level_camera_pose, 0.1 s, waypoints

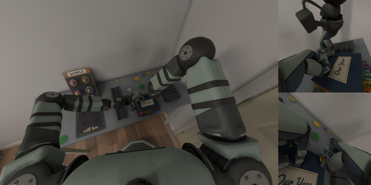R 86 625 382, 0 100 0, 10 0 100, 3, tips 4 31 102, 22 45 104, 3 49 104, -8 36 47. L 25 620 336, 59 80 4, -36 32 -88, 0, tips 12 -35 103, 20 -41 105, 6 -43 106, -9 -35 50. Base. Head -6 57. Camera 684, 0 84 54, 100 0 0
R521656345500600500510500600003t500500500i500500500m500500500r500500500 L506655334559580504464532412000t500500500i500500500m500500500r500500500 B500500500 E500500

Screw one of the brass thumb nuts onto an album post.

R522656345500600500516500599000t522536476i493478486m501479487r500499501 L506656334558582504463530412000t500497500i500501500m498503499r500500499 E499499
